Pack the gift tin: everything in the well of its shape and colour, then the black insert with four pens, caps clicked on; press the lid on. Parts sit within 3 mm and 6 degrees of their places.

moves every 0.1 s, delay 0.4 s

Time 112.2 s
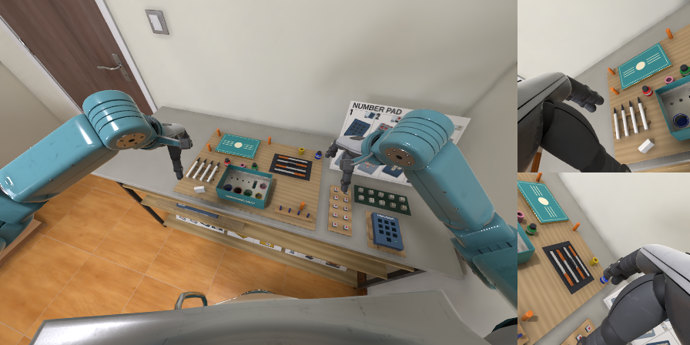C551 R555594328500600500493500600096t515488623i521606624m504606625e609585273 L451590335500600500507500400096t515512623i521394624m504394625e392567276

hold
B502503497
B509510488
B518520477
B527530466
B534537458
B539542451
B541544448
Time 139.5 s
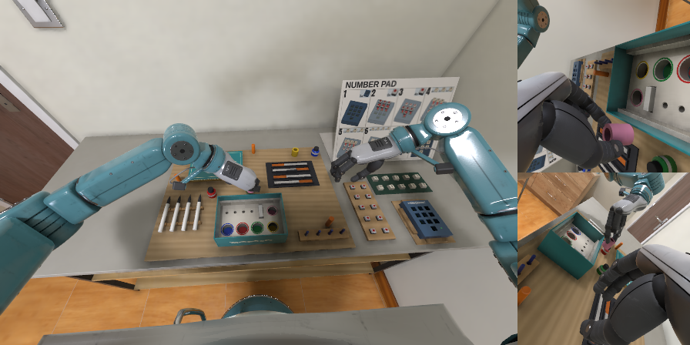C551 R563600327480598500402480501036t515521624i524572625m507572626e617579267 L499606323523588541413500549010t515470624i515434625m506456563e409575282

L509525496500510500500
L502527499500505499500
L500522499
L499514500500500500500
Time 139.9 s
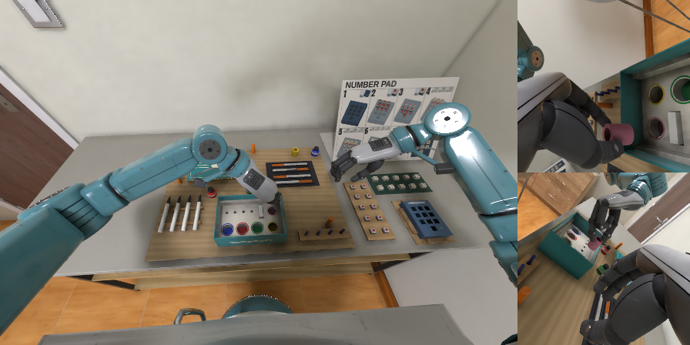C551 R563600327480598500402480501036t515521624i524572625m507572626e617579267 L512608316532588535427499569010t515470624i515434625m506456563e419577287

hold
hold
hold
hold
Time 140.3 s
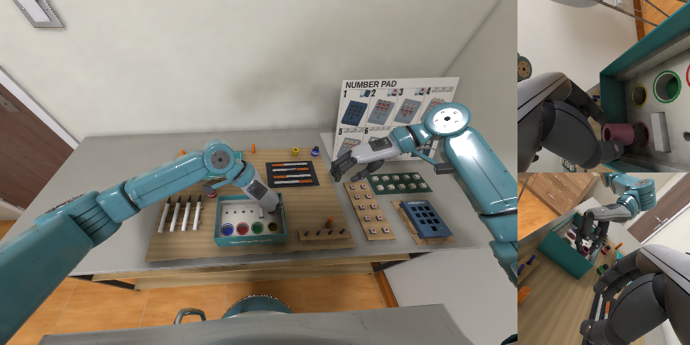C551 R563599327480598500402480501036t515521624i524572625m507572626e617579267 L512618315534588533430500572010t515470624i515434625m506456563e420580284

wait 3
L499503501499499500500
L498507501499498499500
L499509501499497499500
L499508500499498499500
hold
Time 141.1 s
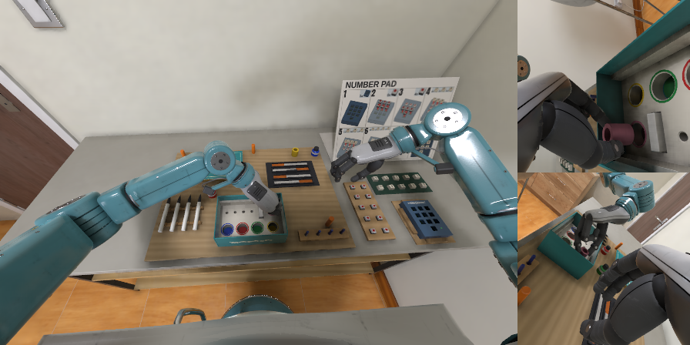C551 R563600327480598500402480501036t515521624i524572625m507572626e617579267 L512618315534588533430500571010t515470624i515434625m506456563e420581284

L500501500
hold
hold
hold
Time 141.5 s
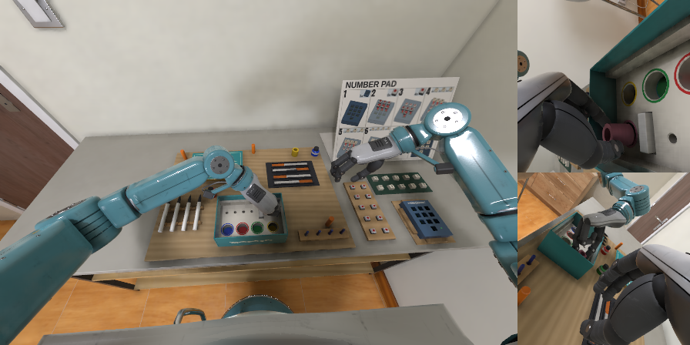C551 R563600327480598500402480501036t515521624i524572625m507572626e617579267 L512621316534588533428502570010t515470624i515434625m506456563e420582283

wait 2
L501503500
L501507499
L500511499
L500512500
L500508500
hold
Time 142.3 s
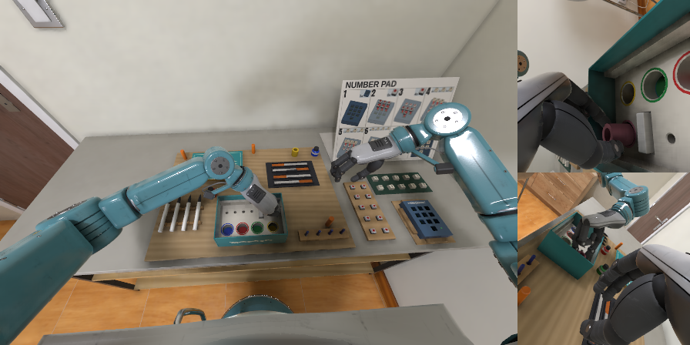C551 R563600327480598500402480501036t515521624i524572625m507572626e617579267 L512622315534588533428502570010t515470624i515434625m506456563e420583282

hold
Lt501496499i501505499
Lt501500500i500501500
Lt500501500i500499500
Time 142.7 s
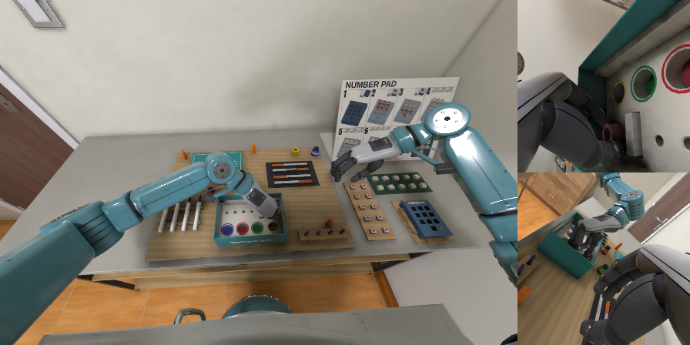C551 R563599327480598500402480501036t515521624i524572625m507572626e617579267 L512625315534588533428502570010t514470624i515434625m506456563e421584282

Lt500502500i500498500
Lt500502500i500498500
Lt501502500i500498500
Lt501502500
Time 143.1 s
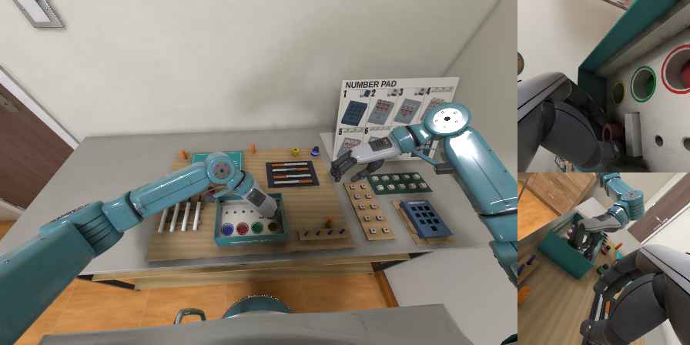C551 R563600327480598500402480501036t515521624i524572625m507572626e617579267 L512626315534588533428502570011t514471624i515433625m506456563e421584282

Lt501502500
Lt501503500
hold
hold
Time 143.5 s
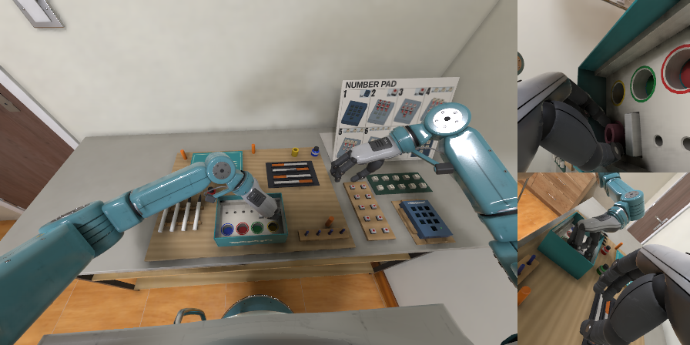C551 R563600327480598500402480501036t515521624i524572625m507572626e617579267 L512626315534588533428502570014t514472624i515431625m506456563e421584282

L500493500
L500485501t501501501
L500477501t501501501m500501504
L500475500m500500506
L500477500m500500506
L500483500m500500503
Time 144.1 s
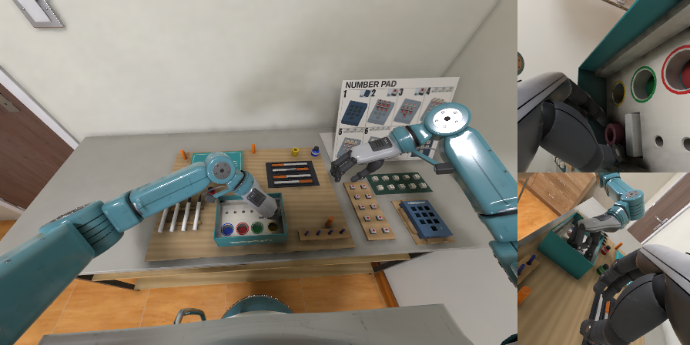C551 R563600327480598500402480501036t515521624i524572625m507572626e617579267 L512624315534588533428502570016t515475624i515431625m506456563e420583282

L500491500m500500502
Lm500500502
Lm500500502
L500500500m500500502
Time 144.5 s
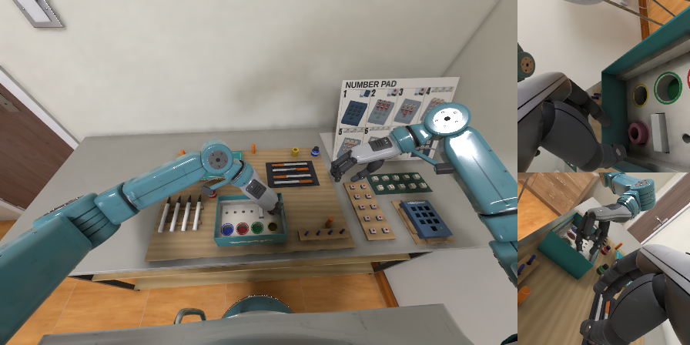C551 R563599327480598500402480501036t515521624i524572625m507572626e617579267 L512614316534588533428502570017t515475625i515430625m506456569e420580285

R500499500 L500499500m500500502
R500494500501500500500e500495499 L500494500m500500502e502497498
R500485500e499486499 L500485500m500500502e505493493
R500479499e498480499 L501479499m500500502e508489490
R500479499e497479499 L500479499e508487490
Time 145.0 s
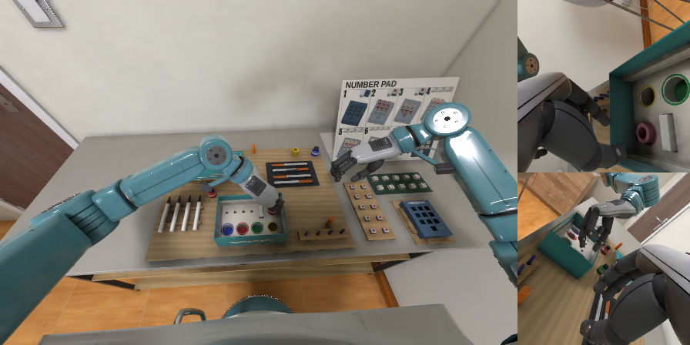C551 R563599327480598500402480501036t515521624i524572625m507572626e617579267 L512612315534588533428502570017t515475625i515430625m506457572e419579285

R500484500e497482499 L500484501e507488491
R499491501e497489500 L500492501e506495493
R500498501 Le503501496
hold
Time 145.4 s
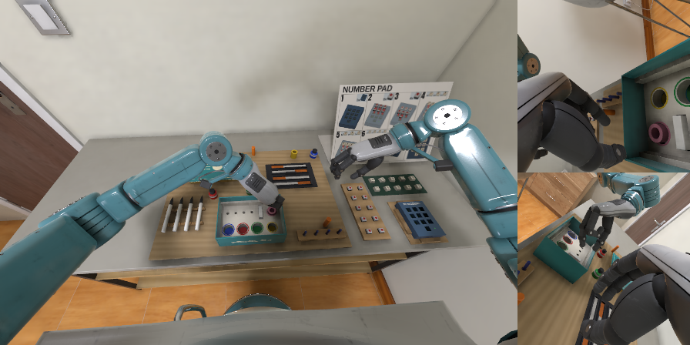C551 R563599329480598501402480501036t515521624i524572625m507572626e616579269 L512612318534588533428502570017t515475625i515430625m506457574e422582284

hold
R500499500
hold
R497500505499503499500
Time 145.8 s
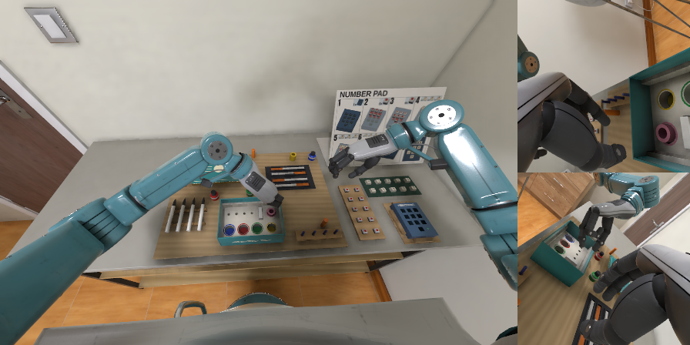C551 R563600330480598500402480501036t515521624i524572625m507572626e616580270 L512613319534588532428502570017t515475625i515430625m506457574e424584283

R494500512499506499500
R491500521500510498500
R488500528499514498500
R486499532499517498500
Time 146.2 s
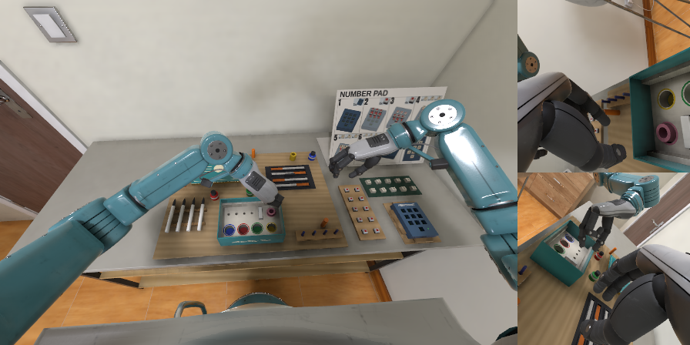C551 R562600331481598500402481502036t515521624i524572625m507572626e615580270 L512613319534588533428502570017t515475625i515430625m506457574e424584283

R485499534500518497500
R485500534500518497500
R484500534499518497500
R484500534499518497500
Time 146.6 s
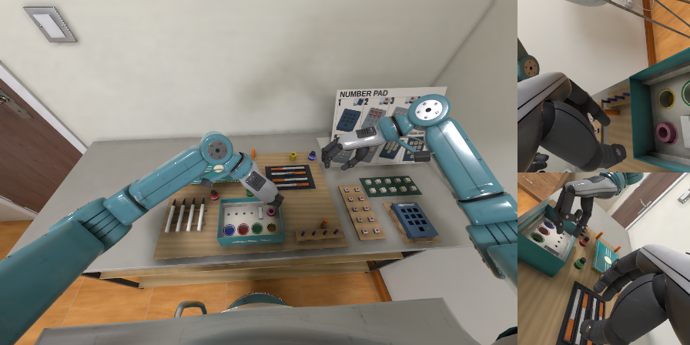C551 R558600342484599502404484521036t515521624i524572625m507572626e611580276 L512613319534588533428502570017t515475625i515430625m506457574e424584283

R485500535500518497500
R486504533500518497500
R486510530499518497500
R487517528499518497500
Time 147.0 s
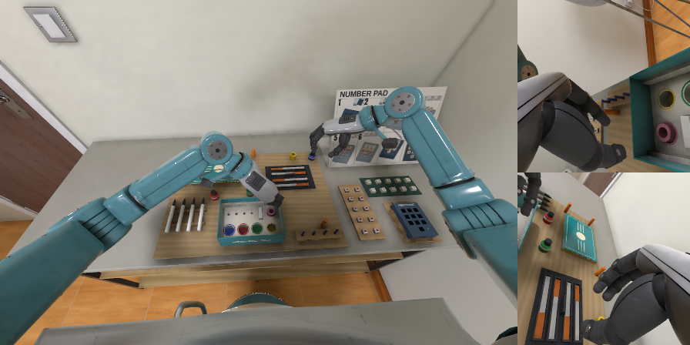C551 R551600357489599504412489546036t515521624i524572625m507572626e603579284 L512613319534588533428502570017t515475625i515430625m506457574e424584283

R489523526499518498500
R490526525498518498500
R489527525498518498500
R489526524498518498500
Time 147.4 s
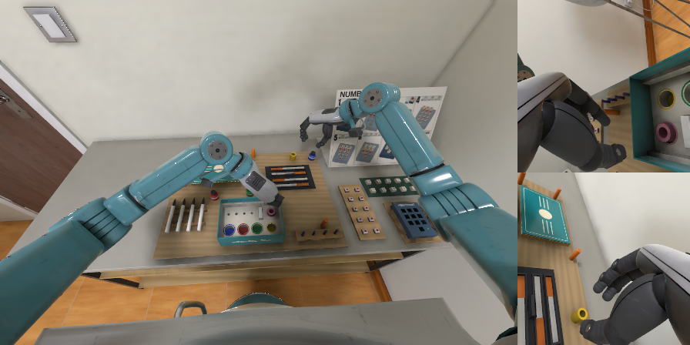C551 R546604370495600504426493567036t515521624i524572625m507572626e594578291 L512613319534588533428502570017t515475625i515430625m506457574e424584283

R490526522499517498500
R492522518499513498500
R494518513499509499500
R497511507500505499500
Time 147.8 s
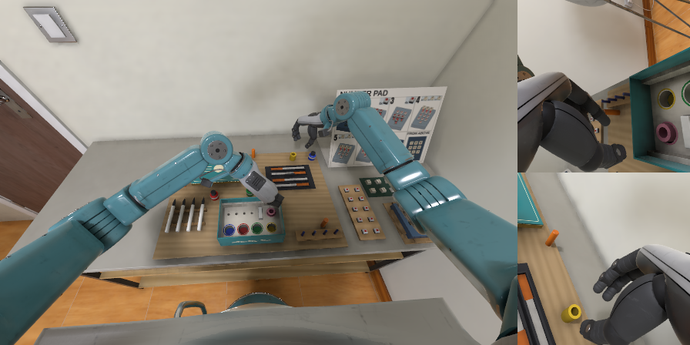C551 R541615380498600501446498584036t515521624i524572625m507572626e584579295 L512613319534588533428502570017t515475625i515430625m506457574e424584283

hold
R500501500
hold
hold
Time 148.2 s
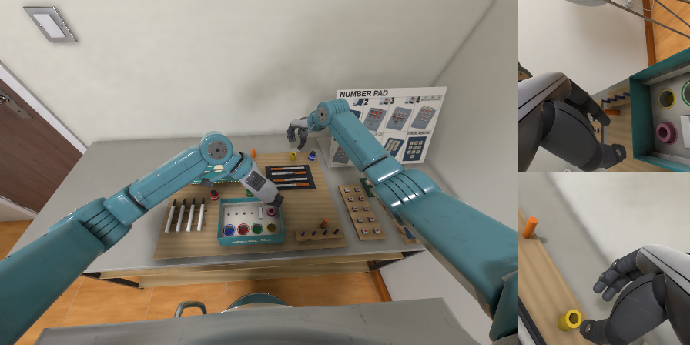C551 R539622386500600499459500591036t515521624i524572625m507572626e576578298 L512613319534588533428502570017t515475625i515430625m506457574e424584283

R501507500500501500500
R501516500
R500523499
R500525499
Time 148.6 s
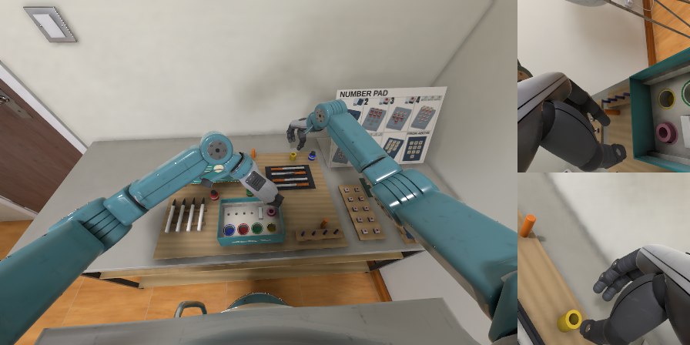C551 R539622386500600500459500591036t515521624i524572625m507572626e576578298 L512613319534588533428502570017t515475625i515430625m506457574e424584283

R501524500
R500521500
R500513500
R500505500
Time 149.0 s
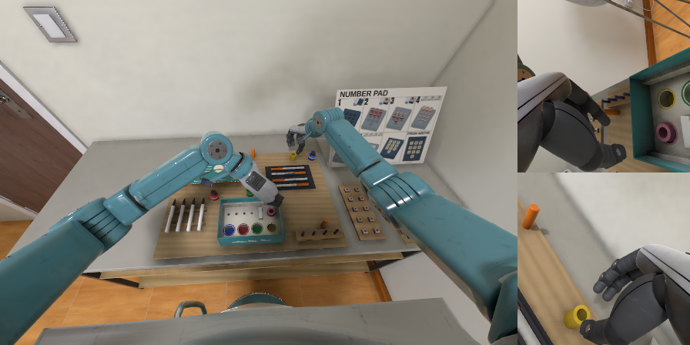C551 R539631386500600500460500592036t515521624i524572625m507572626e574580297 L512613319534588533428502570017t515475625i515430625m506457574e424584283

hold
R500500500i500499500m500498500
Rt500504500i500495500m500494500
hold
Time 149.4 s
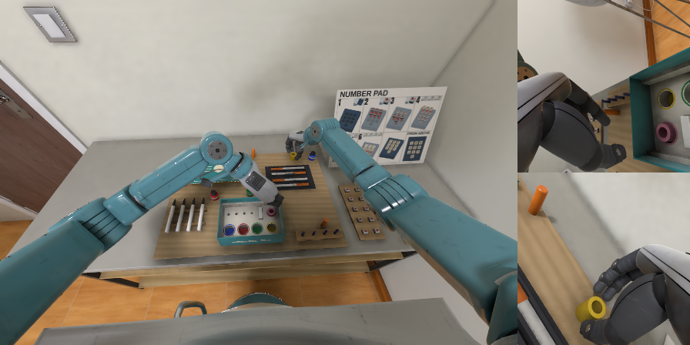C551 R539637386500600500460500592036t515521624i524572625m507572626e572581297 L512613319534588533428502570017t515475625i515430625m506457574e424584283

Ri500495500m500494500
Rt500503501i500495500m500494500
Rt500503501i500495500m500494500
Rt500504500i500495500m500494500
Rt500506500i500495500m500494500
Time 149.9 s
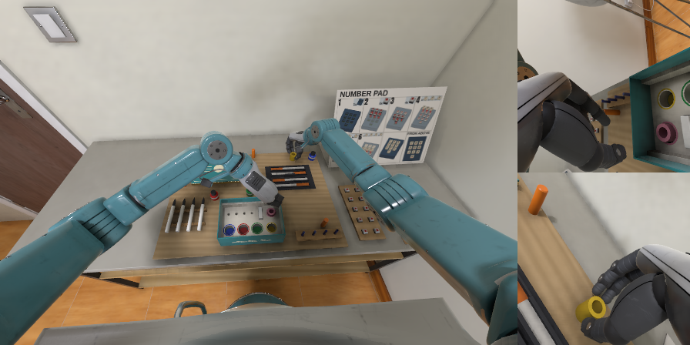C551 R539637386500600500460500592027t516525624i524567625m507567626e572581297 L512613319534588533428502570017t515475625i515430625m506457574e424584283

Rt499501499i500495500m500499499
Rt500506498i499498499m500497498
Rt500511497i499497498m499495497
Rt501515496i499496498m499494497
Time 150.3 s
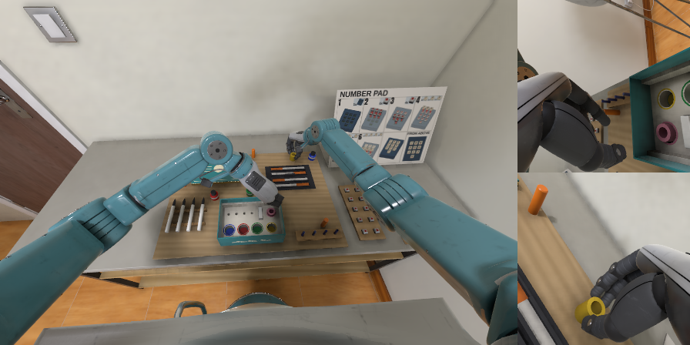C551 R539637386500600500460500592020t516527625i524562626m507561626e572581297 L512613319534588533428502570017t515475625i515430625m506457574e424584283

Rt501513497
hold
Rm500494498
Ri499494498
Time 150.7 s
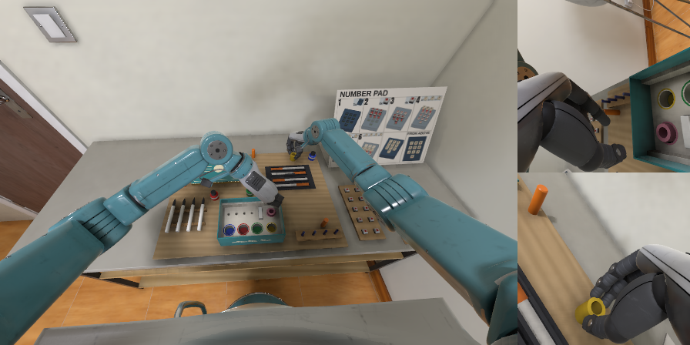C551 R539637386500600500460500592018t515528624i524562625m506561625e572581297 L512613319534588533428502570017t515475625i515430625m506457574e424584283

hold
hold
R499492499 L495496501499497501500
R499480496 L486490501496493501500
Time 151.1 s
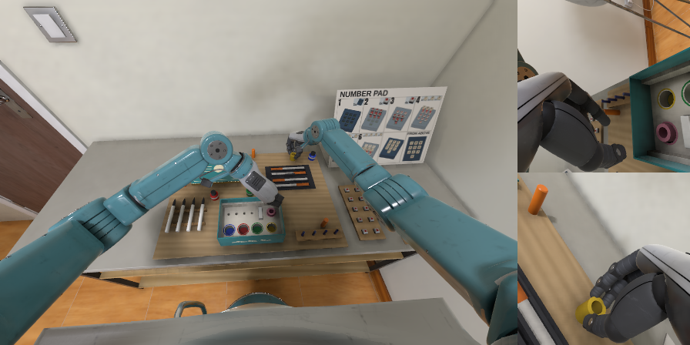C551 R539637386500600500460500592018t515528624i524562625m506561625e572581297 L512613319534588533428502570017t515475625i515430625m506457574e424584283

R496470486500498500500 L473489502494490502500
R491466474500496500500 L462494503492487502500
R488465464499495500500t501513496m500493497 L455498503490484502500
R486467459499494500500 L453499503490483501500
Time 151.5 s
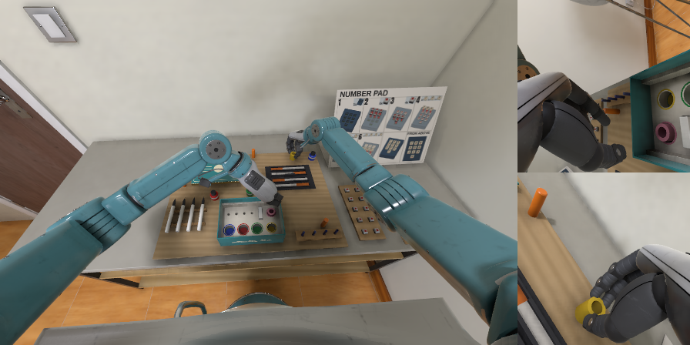C551 R539633385500600500460500592018t515528624i524561625m506561625e574581296 L509611319532589532425503566017t515475625i515430625m506457574e421584283

R484476454499494500500 L453500504490483501500
R483488450499494500500t501513497 L452500504490484502500
R482496447499494500500 L452500504489484501500
R481499446499495500500 L452500504489484500500
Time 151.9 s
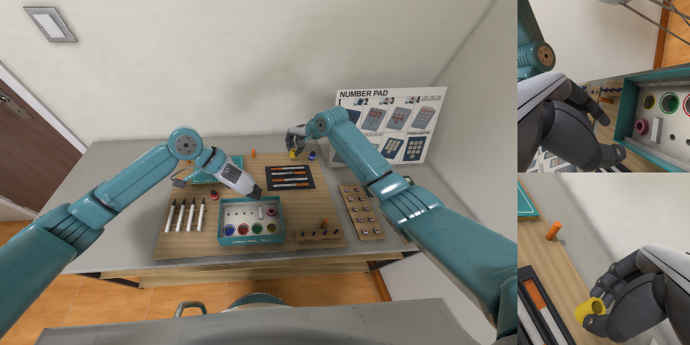C551 R534618372500600501454499589018t515528624i524561625m506561625e583586291 L491609320523594526412509547017t515475625i515430625m506457574e408582277

R481501446499495500500 L451500504490484499500
R482501446499494501500 L451500504490483498500
R482501446498494501500 L452500504490483497500
R482501446498494500500 L454501504491485498500
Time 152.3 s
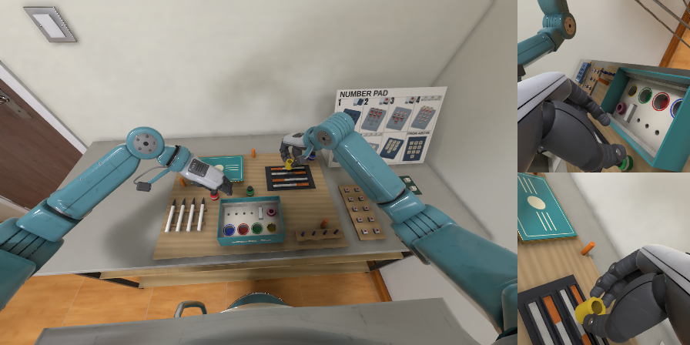C551 R527615350500600501447499585018t515528624i524561625m506561625e588592282 L470609321518597516404514523017t515475625i515430625m506457574e396580268

R481501447499494500500e501509485 L461501503492487498500
R481501447499495500500 L471500502494490499500
R484510455499495500500 L483500501497494500500
R488521466499496500500 L494500501499498500500
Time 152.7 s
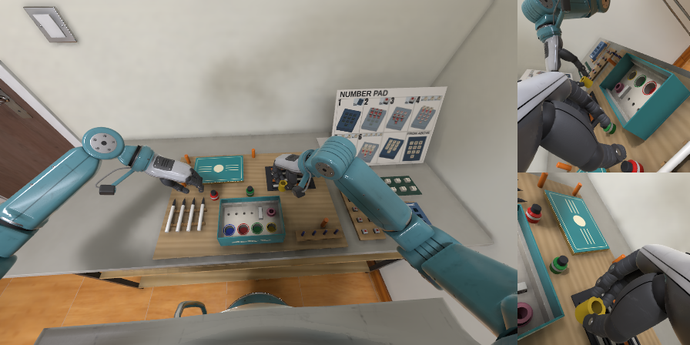C551 R520615327500600500440500580018t515528624i524561625m506561625e590597273 L450609322519598507402519497017t515475625i515430625m506457574e386576259

R494527480
R498526492500499500500
R499518499500499500500 L500500500
R500508500
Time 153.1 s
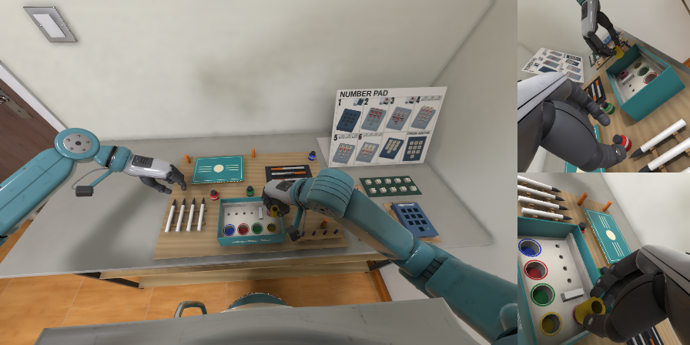C551 R513619308500600500435500576018t515528624i524561625m506561625e590601265 L441609323520598503403520486017t515475625i515430625m506457574e383574256

hold
hold
R500504501500501500500
R500507502500503500500
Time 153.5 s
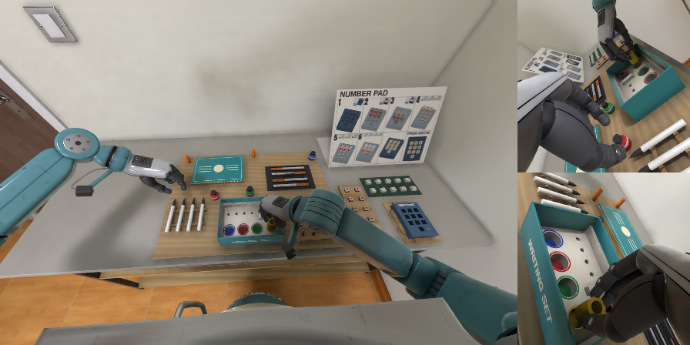C551 R512627306500600500434500575018t515528624i524561625m506561625e592603261 L441609323520598503403520486017t515475625i515430625m506457574e383574256

R500508501
R500507500500502500500
R501505500
hold
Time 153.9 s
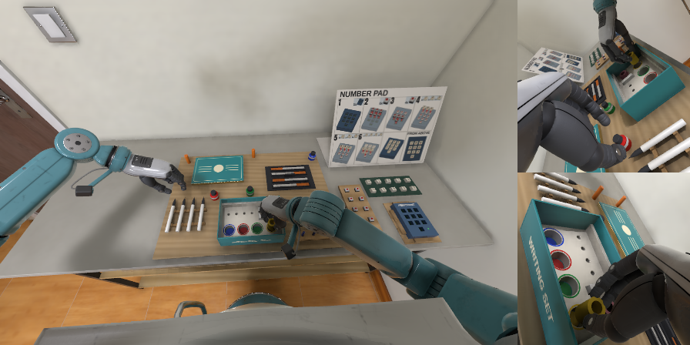C551 R513628306500600500435500576018t515528624i524561625m506561625e592603260 L441609323520598503403520486017t515475625i515430625m506457574e383574256

hold
hold
R500502500
R500505500
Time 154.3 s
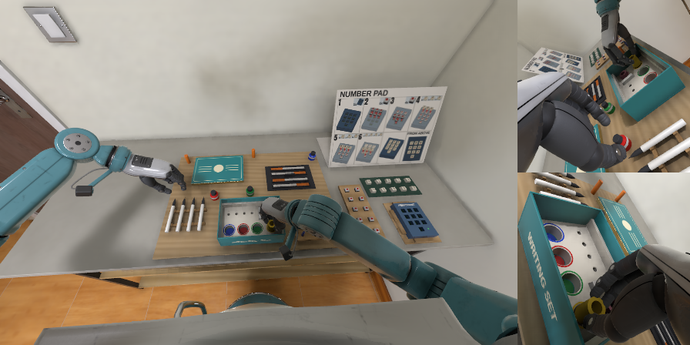C551 R513630306500600499437500577018t515528624i524561625m506561625e592603259 L441609323520598503403520486017t515475625i515430625m506457574e383574256

R500507500
R500508500
R500509500
R500509500
R500506500t502513497i498493498
